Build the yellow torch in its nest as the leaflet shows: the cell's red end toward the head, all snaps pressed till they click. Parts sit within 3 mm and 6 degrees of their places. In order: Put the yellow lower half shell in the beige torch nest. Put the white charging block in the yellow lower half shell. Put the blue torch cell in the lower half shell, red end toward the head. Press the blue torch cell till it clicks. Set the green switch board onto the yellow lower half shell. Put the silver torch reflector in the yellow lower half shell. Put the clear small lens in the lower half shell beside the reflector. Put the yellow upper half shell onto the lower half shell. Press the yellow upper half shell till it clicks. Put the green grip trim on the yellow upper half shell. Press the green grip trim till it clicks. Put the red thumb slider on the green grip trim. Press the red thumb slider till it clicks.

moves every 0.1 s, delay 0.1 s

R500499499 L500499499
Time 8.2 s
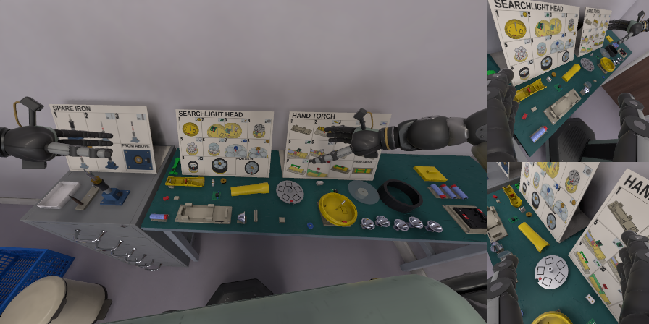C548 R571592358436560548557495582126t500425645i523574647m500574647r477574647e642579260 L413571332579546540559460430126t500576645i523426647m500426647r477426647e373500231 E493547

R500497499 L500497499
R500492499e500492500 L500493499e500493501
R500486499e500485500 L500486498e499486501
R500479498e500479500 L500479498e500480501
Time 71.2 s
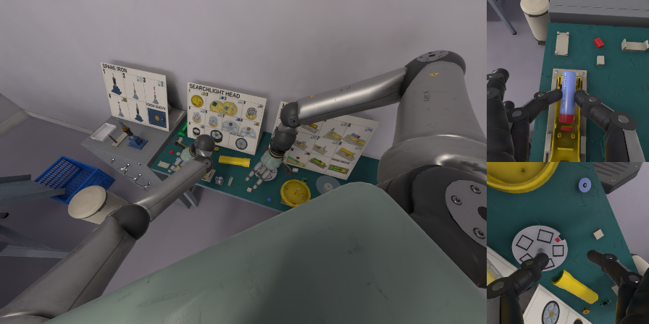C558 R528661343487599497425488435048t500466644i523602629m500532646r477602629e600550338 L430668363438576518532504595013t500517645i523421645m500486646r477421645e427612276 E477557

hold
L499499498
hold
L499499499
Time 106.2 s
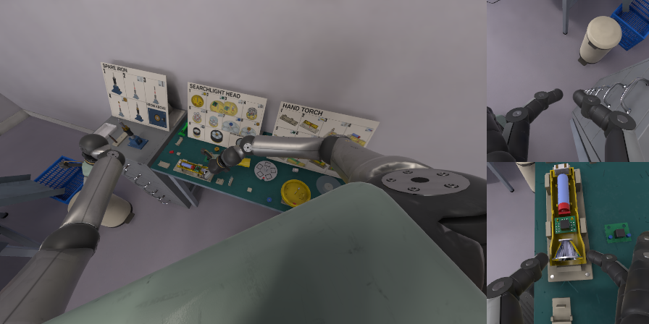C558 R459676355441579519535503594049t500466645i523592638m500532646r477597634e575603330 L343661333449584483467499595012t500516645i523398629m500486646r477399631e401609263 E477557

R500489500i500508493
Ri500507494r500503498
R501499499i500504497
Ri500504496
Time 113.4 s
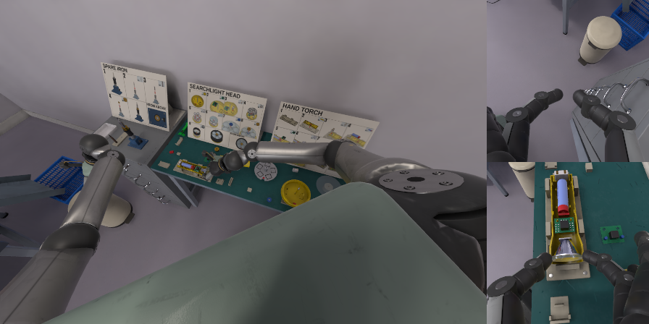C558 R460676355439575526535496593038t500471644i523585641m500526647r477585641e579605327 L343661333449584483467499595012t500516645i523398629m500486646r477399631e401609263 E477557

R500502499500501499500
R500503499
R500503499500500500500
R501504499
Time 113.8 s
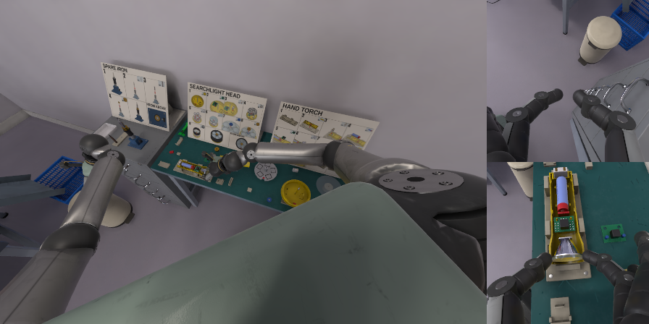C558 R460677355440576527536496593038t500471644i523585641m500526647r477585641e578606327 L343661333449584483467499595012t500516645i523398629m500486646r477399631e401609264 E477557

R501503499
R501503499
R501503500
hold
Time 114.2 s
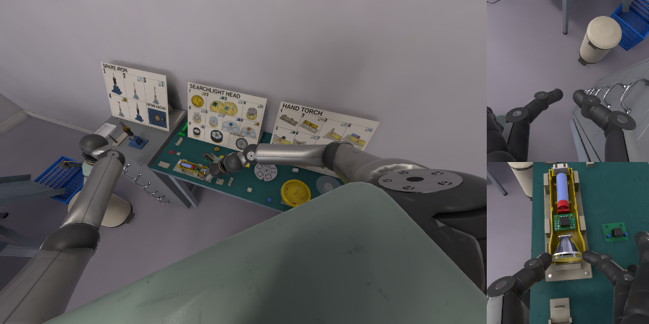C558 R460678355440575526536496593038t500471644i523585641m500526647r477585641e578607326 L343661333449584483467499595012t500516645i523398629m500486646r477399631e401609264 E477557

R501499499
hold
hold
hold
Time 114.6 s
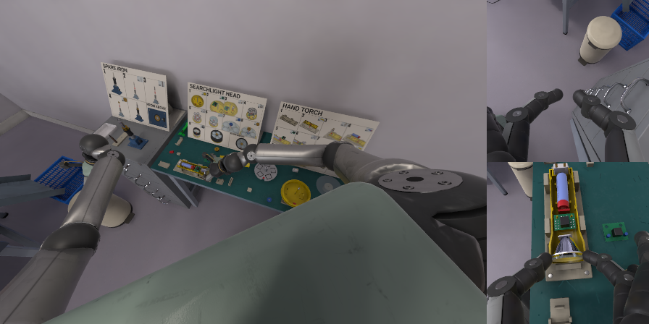C558 R460678355440575526536496593038t500471644i523585641m500526647r477585641e578607326 L343661333449584483467499594012t500516645i523398629m500486646r477399631e401609264 E477557

hold
hold
Rt500503500m500495499
Rt500501500m500498500
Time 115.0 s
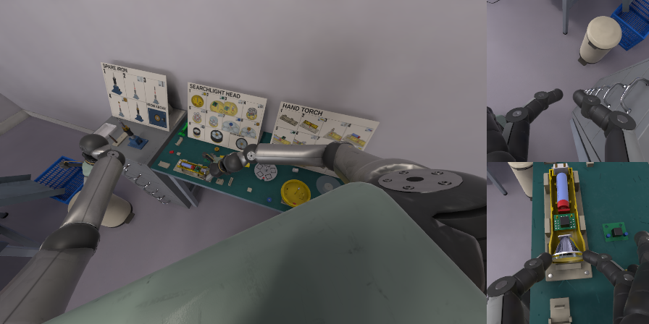C558 R460678355440575526536496593038t500471644i523585641m500526647r477585641e578607326 L343661333449584483467499595012t500516645i523398629m500486646r477399631e401609264 E477557

Rt500500499m500501500
Rt500499500
Rm500501500
Rt500499500
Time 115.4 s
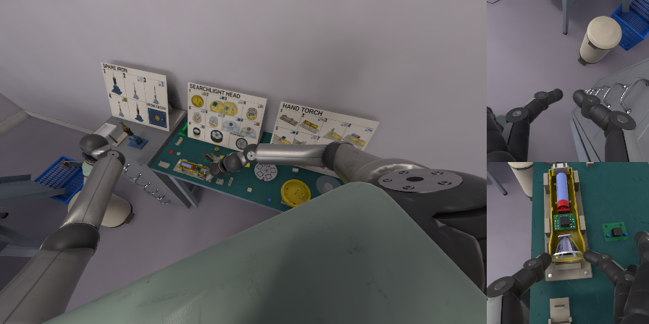C558 R460678355440575526536496593040t500470644i523585641m500528647r477585641e578607326 L343661333449584483467499595012t500516645i523398629m500486646r477399631e401609264 E477557

Rt500498500m500502500
Rt500495500m500504500
Rt500495500
R500499500
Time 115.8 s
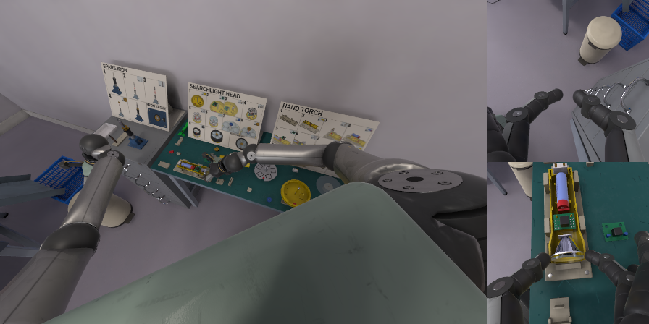C558 R460678355440576526536496593045t500467644i523585641m500530647r477585641e578607326 L343661333449584483467499595012t500516645i523398629m500486646r477399631e401609264 E477557

Rt500499500i500506496m500502500r500506496
R500496499i500511493r500511493
R500492499i500513491r500513491
R501488500i500511492r500510493
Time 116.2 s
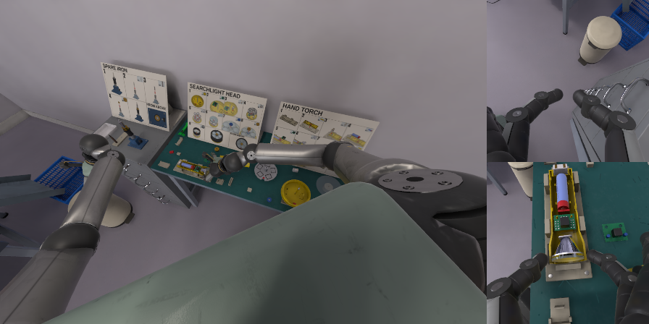C558 R460678354440576526536496593049t500465644i523593637m500532647r477593637e578606326 L343661333449584483467499595012t500516645i523398629m500486646r477399631e401609263 E477557

R501485499r500507495
R501489499t500501501i500504497
R500494499i500502498r500502498
hold
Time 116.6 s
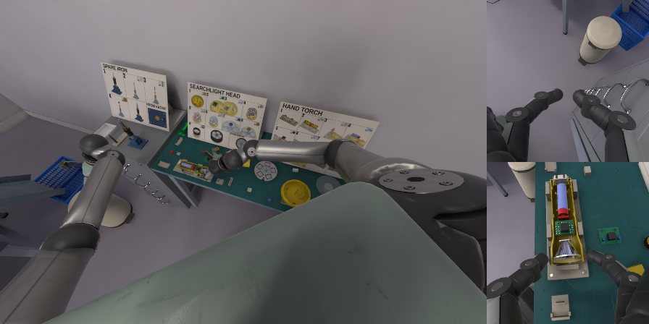C558 R460673355440575527536496593049t500466645i523602630m500532647r477601631e579605327 L343661333449584483467499595012t500516645i523398629m500486646r477399631e401609264 E477557

hold
R500487497500499503500i500504497r500503497
R500474495501498505500i500504496
R500465493501498508500e514490502
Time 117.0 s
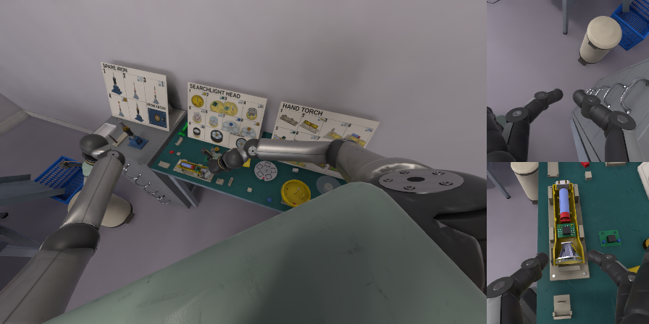C558 R460669354438574526535497594049t500466645i523601631m500532647r477600631e580605327 L343661333449584483467499595012t500516645i523398629m500486646r477399631e401609263 E477557

R499462491501498509500i500501499
R499466490501498508500
R499474491500498506500
R499486494
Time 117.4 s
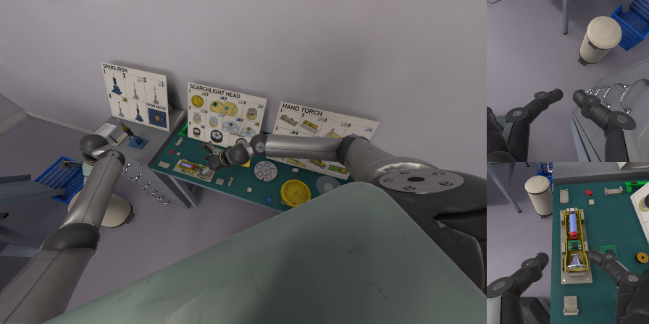C558 R459655351429566525533499594049t500466645i523603629m500532647r477600631e586601327 L343661333449584483467499594012t500516645i523398629m500486646r477399631e401609264 E477557

R500495498
R500499499500500501500
hold
hold
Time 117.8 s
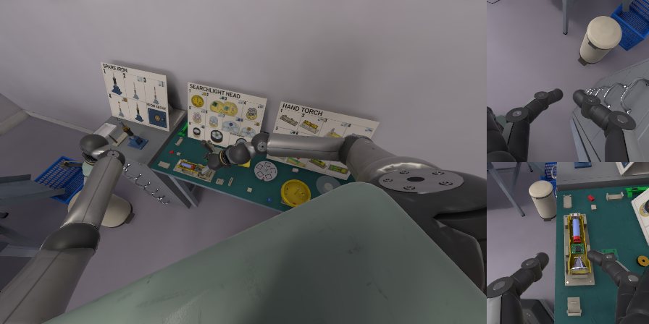C558 R459652350427564524532500595049t500466645i523603629m500532647r477600631e587601327 L343661333449584483467499595012t500516645i523398629m500486646r477399631e401609264 E477557

hold
hold
B499498498
B496491492
B491481482
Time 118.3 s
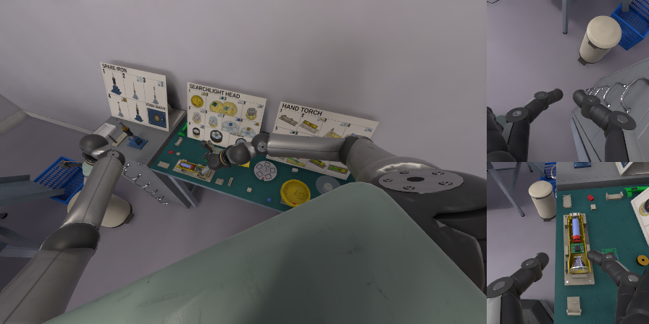C558 R459652350428564524532500595049t500466645i523603629m500532647r477600631e588601327 L343662333449584483467499594012t500516645i523398629m500486646r477399631e401609263 E477557

B485471473
B480462465
B477455458
B474449452
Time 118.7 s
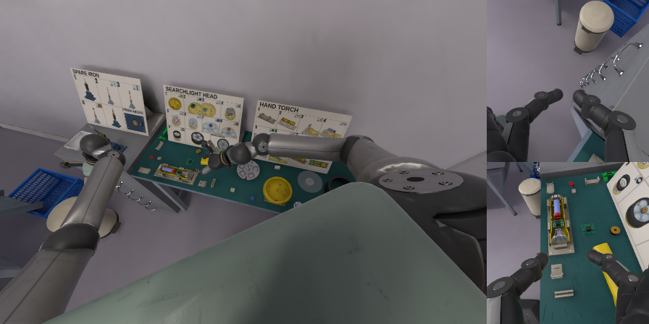C558 R460652350428564525532500595049t500466645i523603629m500532647r477600631e585600328 L344662333449584483467499595012t500516645i523398629m500486646r477399631e398609261 E477557

B471445448
B469442445
B468441444
R502498499 B469442445
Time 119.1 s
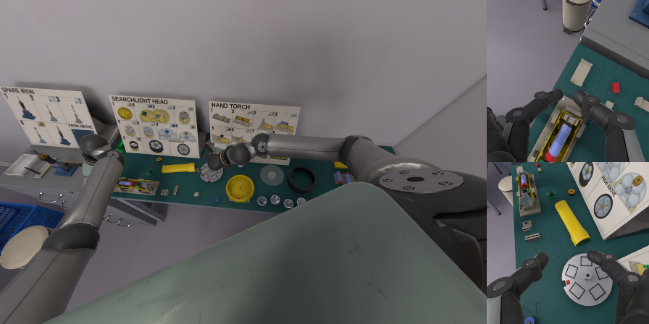C558 R459652349427564524532500595049t500466645i523603629m500532647r477600631e582601328 L343662333449584483467499595012t500516645i523398629m500486646r477399631e397609261 E477557

B470445447
B473449451
B476455457
B480461463
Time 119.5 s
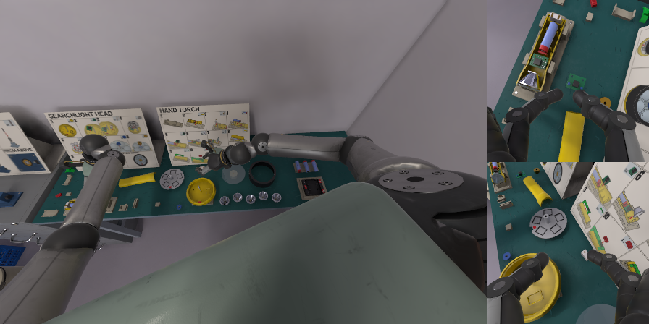C558 R458652350427564524532500595049t500466645i523603629m500532647r477600631e582601328 L342661333448584483467499594012t500516645i523398629m500486646r477399631e396609262 E477557

B485470471
B490480481
B495490490
hold
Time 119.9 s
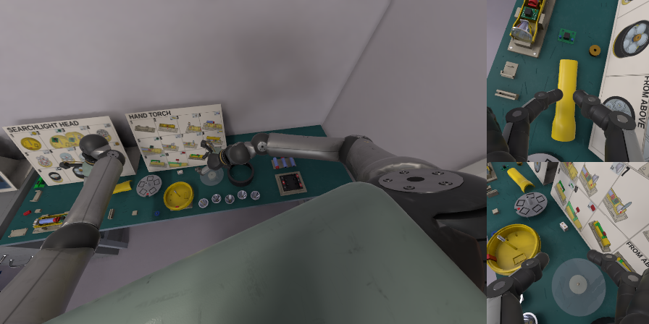C558 R457652350427564524532501595049t500466645i523603629m500532647r477600631e584601327 L342661333448584483467499594012t500516645i523398629m500486646r477399631e398609263 E477557

hold
hold
hold
hold
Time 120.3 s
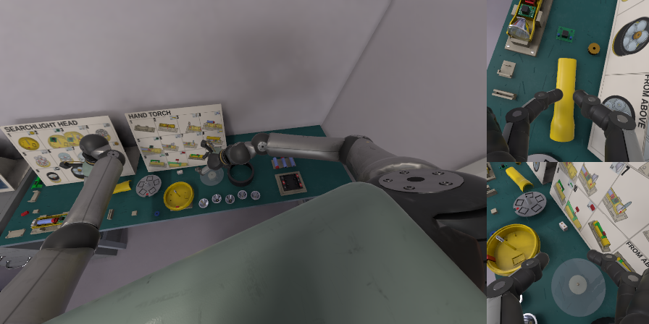C558 R459652350428564524532500595049t500466645i523603629m500532647r477600631e588601327 L343662333449584483467499595012t500516645i523398629m500486646r477399631e402609264 E477557

hold
hold
hold
hold
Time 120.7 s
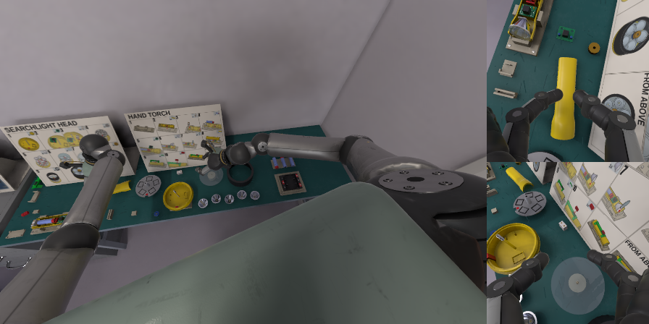C558 R459652350427564524532500595049t500466645i523603629m500532647r477600631e587601327 L343661333449584483467499595012t500516645i523398629m500486646r477399631e401609264 E477557

hold
E508499
E530495
E561490
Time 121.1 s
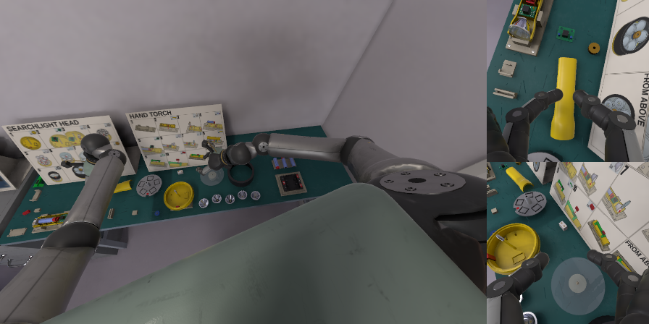C558 R461652351428564526534500594049t500466645i523603629m500532647r477600631e589601325 L344661336448584484469499595012t500516645i523398629m500486646r477399631e401609265 E478557

E595485
E623480
E641477
E648476
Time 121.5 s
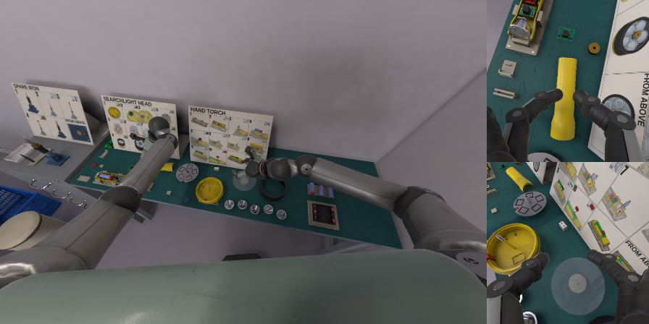C554 R509653357444564552568500573049t500466645i523603629m500532647r477600631e617601282 L397662390446584506509499600012t500516645i523398629m500486646r477399631e421610302 E501553

E644476
E628479
E601483
E567489
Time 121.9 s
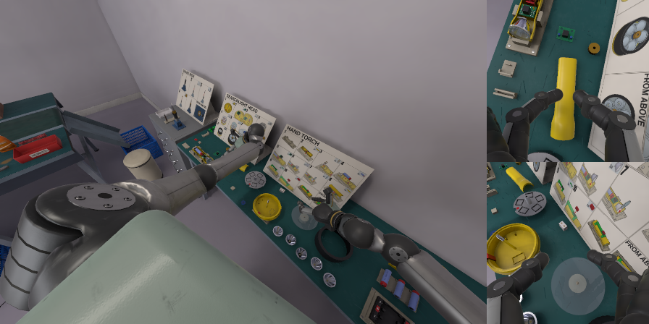C548 R576655330484564575598500521049t500466645i523603629m500532647r477600631e623603208 L502664421459584535564499577012t500516645i523398629m500486646r477399631e472611335 E536548

hold
hold
hold
hold
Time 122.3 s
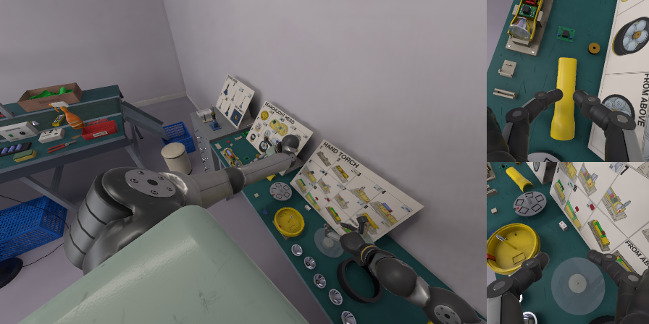C547 R591655316497564577600500504049t500466645i523603629m500532647r477600631e616603187 L534664418466584542576499565012t500516645i523398629m500486646r477399631e490612338 E546546

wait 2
L499501499
L500512501t500504500m500496500
L502525502501500501500t500508500m500492500
L503530501502500501500t500511500m500490500
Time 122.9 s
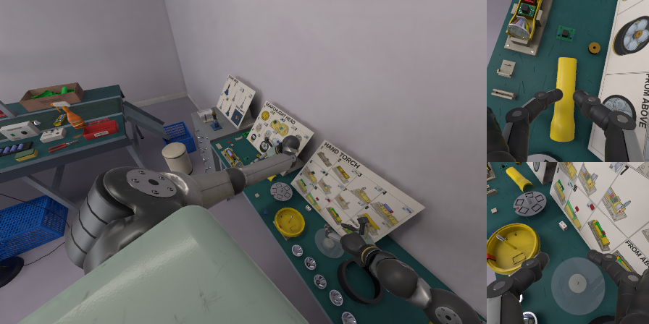C547 R591655316497564577600500504049t500466645i523603629m500532647r477600631e616603187 L534666418466584542576499565013t500516645i523398629m500485646r477399631e491612337 E546546

L502527500t500512500m500489500
L501515499501500500500t500512500m500488500
Lt500511500m500489500
L499499499t500507500m500493500
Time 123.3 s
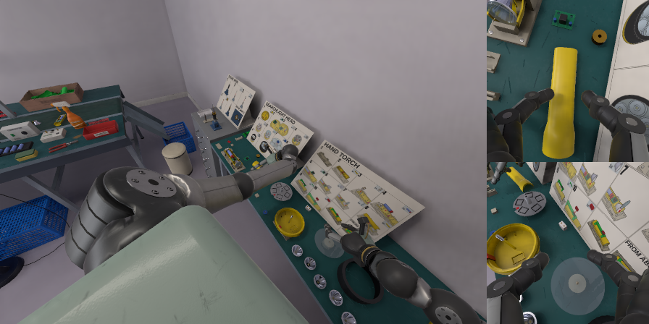C547 R591655316497564577600500504049t500466645i523603629m500532647r477600631e616603187 L535678419464583543576499565038t500528645i523398629m500473647r477399631e497613333 E546546

hold
L498499499
L497500498
L496501497
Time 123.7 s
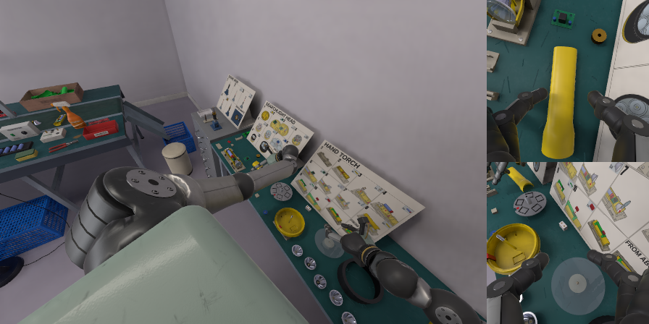C547 R591655316497564577600500504049t500466645i523603629m500532647r477600631e616603187 L535678419464583543576499565051t500535645i523398629m500466647r477399631e498613333 E546546

L496502496
L497502497
L498504497
L498504497499501500500
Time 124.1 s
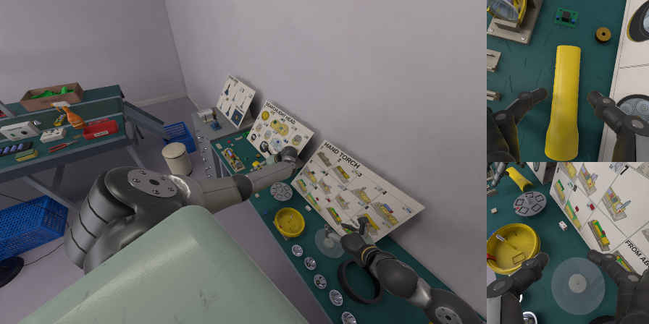C547 R591655316497564577600500504049t500466645i523603629m500532647r477600631e616603187 L534679418464583543576499565051t500535645i523398629m500466647r477399631e496614332 E546546

L498504498
L498504499500500500500
L499504498
L499504498
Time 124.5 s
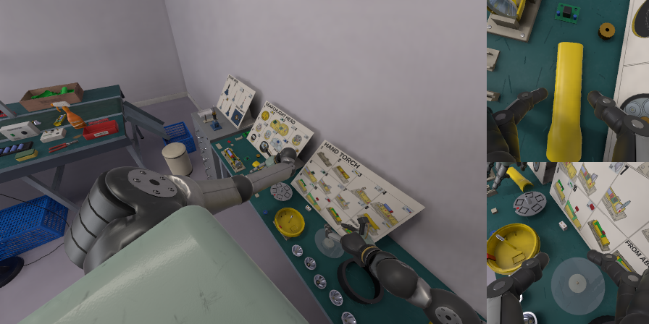C547 R591655316497564577600500504049t500466645i523603629m500532647r477600631e616603187 L534681417465583543577500564051t500535645i523398629m500466647r477399631e497614331 E546546

L499504499
L499504499
L499504499
L499505498
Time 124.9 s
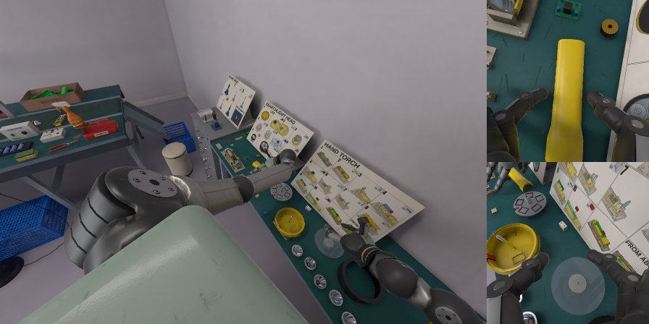C547 R591655316497564577600500504049t500466645i523603629m500532647r477600631e616603187 L534684417465583543576499564051t500535645i523398629m500466647r477399631e498614331 E546546

L499504499
L499503499
L499504499
L499505499
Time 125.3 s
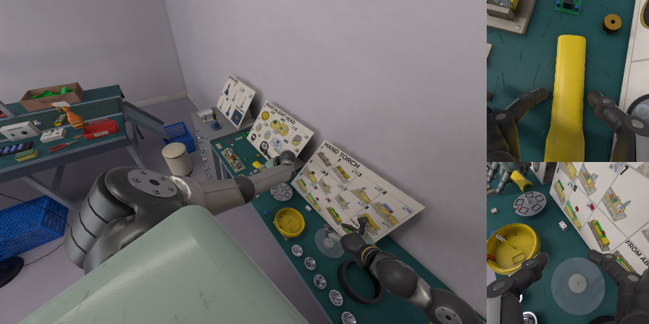C547 R591655316497564577600500504049t500466645i523603629m500532647r477600631e616603187 L534686417465583543577499564051t500535645i523398629m500466647r477399631e499614330 E546546

L499499499t500501500
hold
hold
hold
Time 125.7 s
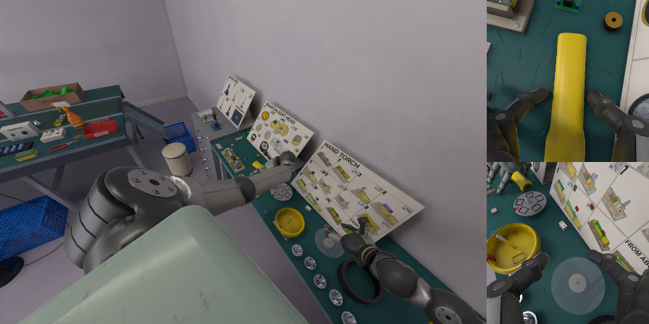C547 R591655316497564577600500504049t500466645i523603629m500532647r477600631e616603187 L534686417465583543577499564051t500535645i523398629m500466646r477399631e499614330 E546546

hold
Lt500502500
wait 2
Lt500499500m500501500r500498498
L499500499t500495500m500505500
Lt500492500m500508500
Lt500499500m500501500
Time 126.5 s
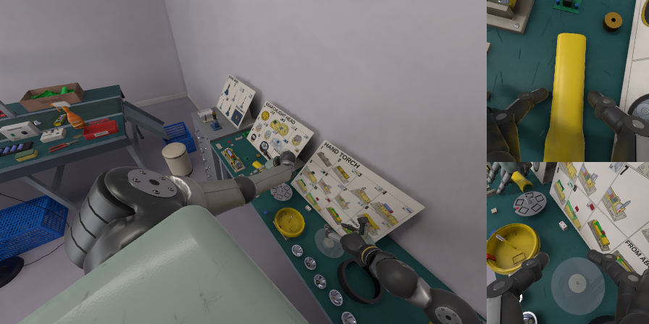C547 R591655316497564577600500504049t500466645i523603629m500532647r477600631e616603187 L534686417465583543576499564049t500534645i523398629m500468647r477400631e499614330 E546546

Lt500495500i500502502m500506499r500499499
L498500499t500492498i500505505m500511497r500502502
Li500506505r500506505
Lt500492498i500506505m500509498r500507505
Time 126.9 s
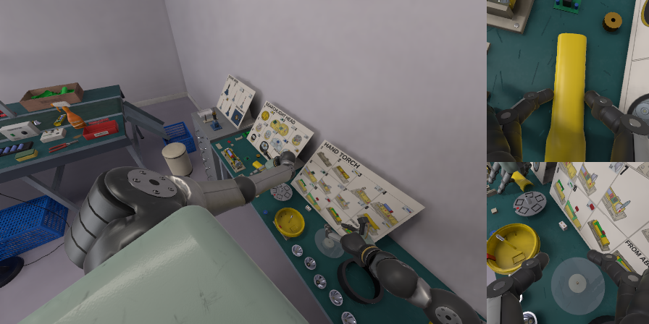C547 R591655316497564577600500504049t500466645i523603629m500532647r477600631e616603187 L534686417465583543576499564036t500530644i523400632m500476645r477402633e499614330 E546546

Lt500493499i500506505r500507505
L499497499i500507505r500506504
L499495499t500493499i500507505r500507505
L499491500m500508498r500507504
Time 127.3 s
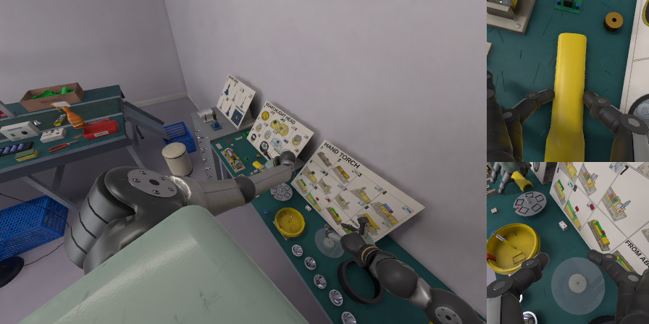C547 R591655316497564577600500504049t500466645i523603629m500532647r477600631e616603187 L534686417465583543577500564034t500528644i523408638m500476645r477407637e499614330 E546546

L498488500t500496499i500504503m500505499r500507504
L499490499t500498500i500501500m500503500r500503502
Li500497498r500501500
Li500494496r500498499
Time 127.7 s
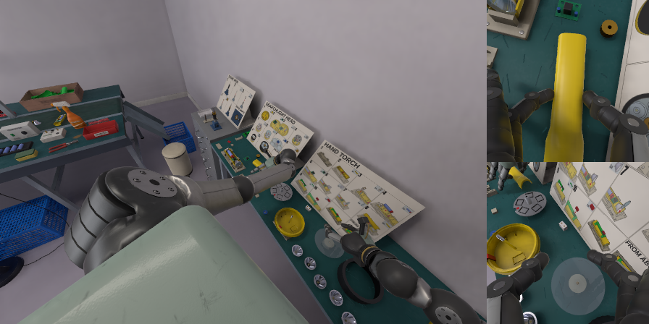C547 R591655316497564577600500504049t500466645i523603629m500532647r477600631e616603187 L534683417465583543576499564035t500528644i523413641m500475646r477414641e497615331 E546546

Li500492494m500505499r500497498
hold
hold
Li500501501r500498499
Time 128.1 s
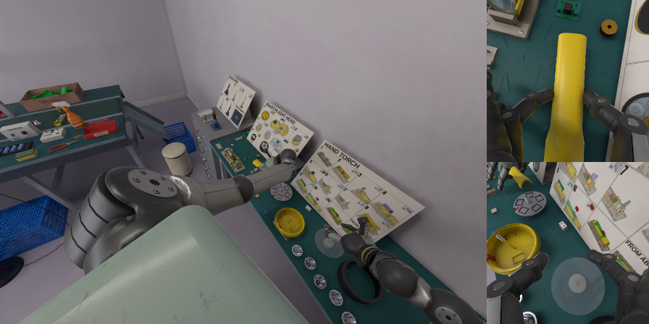C547 R591655316497564577600500504049t500466645i523603629m500532647r477600631e616603187 L534683417465583543576499564035t500528645i523406636m500475646r477411640e498614331 E546546

L499498498
hold
Li500498498
hold
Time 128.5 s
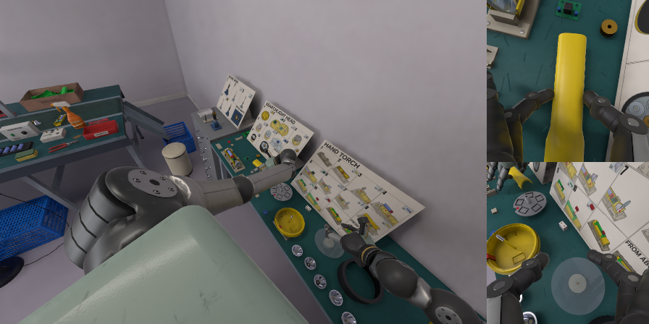C547 R591655316497564577600500504049t500466645i523603629m500532647r477600631e616603187 L534683417465583543577499564035t500528645i523407637m500475646r477409639e497615331 E546546

hold
L490489505500501500500i500502501r500499499
L480479512500502500500i500504503
L469472518500503500500
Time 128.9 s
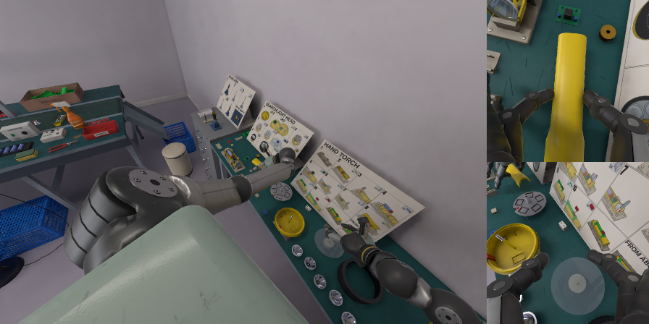C547 R591655316497564577600500504049t500466645i523603629m500532647r477600631e616603187 L531680418465583543577500564035t500528645i523406636m500475646r477409638e495615331 E546546

L463470520499503500500
L457471522499504500500
L455476522500505500500
L453484521500505500500e467504503
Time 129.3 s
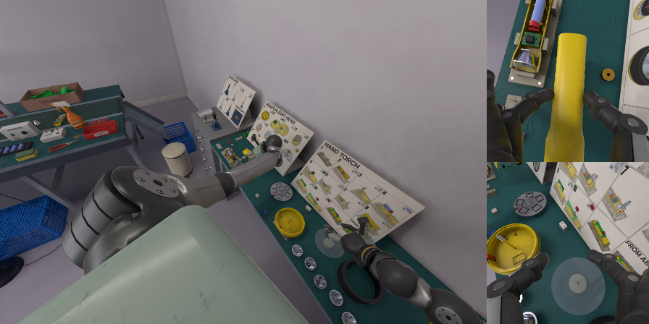C547 R591655315497564577600500504049t500466645i523603629m500532647r477600631e616603187 L515668428468583545581500559035t500528645i523409638m500475646r477409638e481616336 E546546

L451491520500504500500e471506499
L451500518500504500500
L454508516500504500500
L463512513500503501500
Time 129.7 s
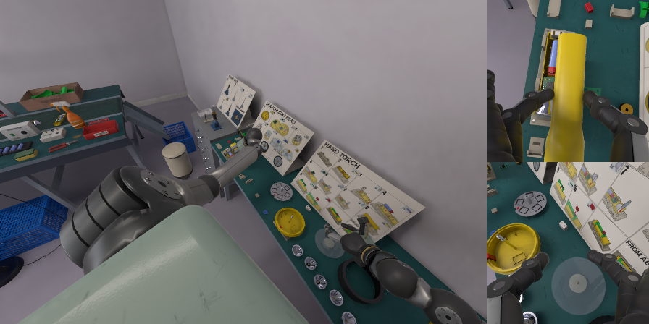C547 R592655316497564577600500504049t500466645i523603629m500532647r477600631e617603187 L495666436471584546585500553035t500528645i523409638m500475646r477409638e468619336 E546546

L473513508r500501501
L487508503t500496500i500501500m500506499r500502501
L496502500t500497500m500505499
hold
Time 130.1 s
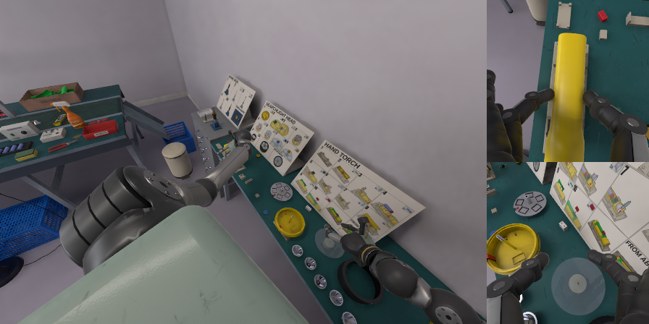C547 R592655316497564577600500504049t500466645i523603629m500532647r477600631e617603187 L485671440471584546586501552035t500528645i523410638m500476646r477410639e466622333 E546546

Lr500499499
Lm500504499
hold
L499500499500501499500
L499501499
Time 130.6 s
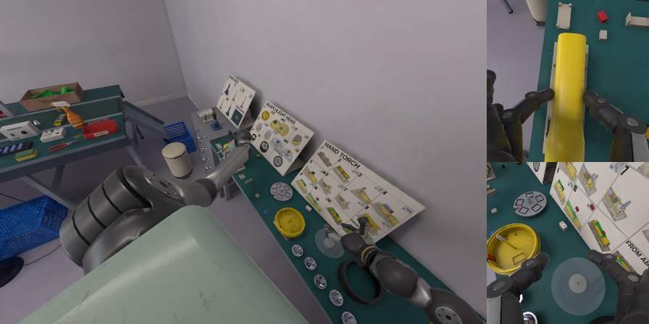C547 R592655316497564577600500504049t500466645i523603629m500532647r477600631e617603187 L485670440471584547586501552035t500528645i523410638m500476646r477410638e466622333 E546546

L499502499500501499500
L499503500500501500500
L499504500500501500500
L500503499
